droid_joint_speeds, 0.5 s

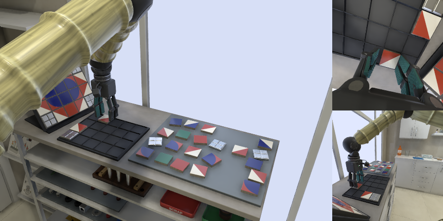R joints 115 24 35 84 -56 -53 53, 859 -209 44, 0 0 -100, 29 96 0, 55. Torso joints 675. Camera -93 -598 630, 86 13 -50, 15 -99 1

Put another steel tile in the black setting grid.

[0.19, 0.40, -0.10, 0.32, -0.21, -0.02, -0.43, 0.51, -0.001]
